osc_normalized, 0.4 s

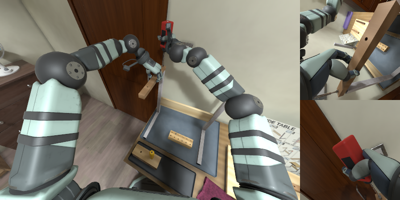R 727 11 656, 64 76 -10, 77 -64 4, 6, tips 17 28 100, 18 50 102, 4 43 101, -10 50 101. L 581 24 498, 28 -10 -95, 33 94 0, 23, tips 13 -19 104, 21 -54 105, 7 -55 105, -8 -36 47. Base. Head 6 48. Camera 133 8 824, 67 6 -74, 10 -100 0

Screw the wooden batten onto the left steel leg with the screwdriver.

[-0.002, 0.003, -0.009, -0.002, -0.002, 0.007, 1.00, 0.000, 0.000, 0.000, 0.000, 0.000, 0.000, 0.000, 0.000, 0.000, 0.000, 0.000, 0.000, 0.000, 0.000, 0.000, 0.000, 0.000, 0.000, 0.81, 0.000, 0.000, 0.000, 0.000, 0.000, 0.000, 0.000, 0.000, 0.000, 0.000, 0.000, 0.000, 0.000, 0.000, 0.000, 0.000, 0.000]
